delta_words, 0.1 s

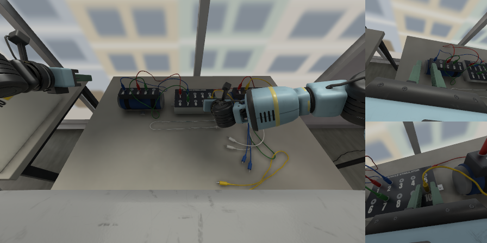R 147 426 446, 2 49 87, 100 -1 -2, 22. L -350 257 377, 8 58 81, 100 0 -9, 25. Base. Head 0 54. Camera 1303, 0 81 59, 100 0 0

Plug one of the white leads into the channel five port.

R right 1 up 5 near 13 tipnear 1 L right 0 B500500500
